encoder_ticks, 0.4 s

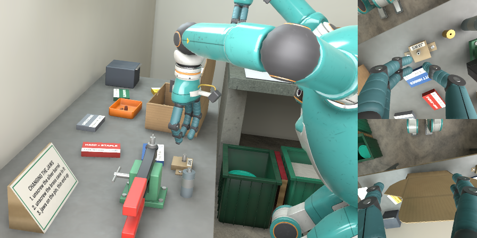R joints 153 63 -75 113 129 -99 -2, 364 -76 279, 0 0 -100, 0 100 0, 126, tips 0 -75 146, 12 74 147, -12 74 147. L joints 133 97 -97 123 106 -80 -56, 430 290 82, -2 -5 -100, 29 96 -5, 19, tips 0 19 146, 12 -17 147, -12 -17 146. Torso joints 320. Base. Camera 261 1222 480, 18 -92 -35, -97 -23 10
3784,2762,1199,3333,3519,925,2027,126,0,-75,146,12,74,147,-12,74,147,3557,3154,943,3452,3257,1139,1416,19,0,19,146,12,-17,147,-12,-17,146,320,0,0,2048

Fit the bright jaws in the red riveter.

3785,2761,1199,3332,3519,925,2027,126,0,-75,146,12,74,147,-12,74,147,3529,3149,933,3457,3235,1161,1414,18,0,19,146,12,-18,146,-12,-17,146,320,0,0,2048
